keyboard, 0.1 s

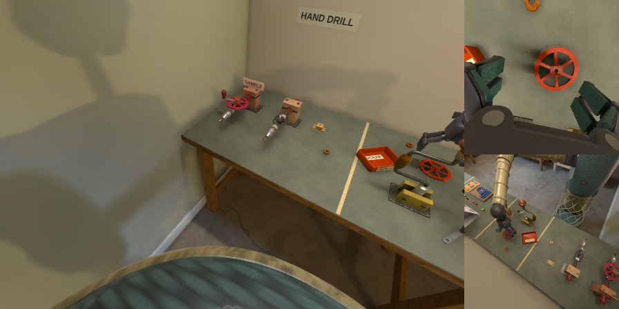R 755 525 489, 6 100 7, 83 -2 -56, 112. Base. Camera 1389, 0 73 68, 100 0 0

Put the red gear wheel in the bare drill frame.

> d9 f8 s3 k1 j1
